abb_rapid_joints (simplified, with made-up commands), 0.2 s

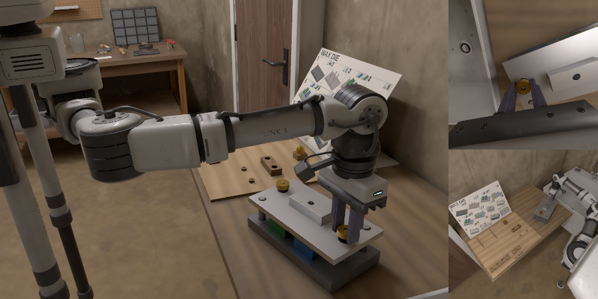R joints 84 97 -88 76 96 -94 165, 661 -439 102, 0 0 -100, -11 99 0, 27. Torso joints 612. Base. Camera 305 -868 519, 28 86 -43, 94 -33 -5
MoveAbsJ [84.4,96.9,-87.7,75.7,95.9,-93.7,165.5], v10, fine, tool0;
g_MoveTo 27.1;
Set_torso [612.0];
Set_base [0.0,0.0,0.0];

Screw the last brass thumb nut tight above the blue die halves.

MoveAbsJ [84.1,96.6,-87.9,75.5,96.1,-93.9,165.4], v10, fine, tool0;
g_MoveTo 37.1;
Set_base [0.1,0.1,0.0];
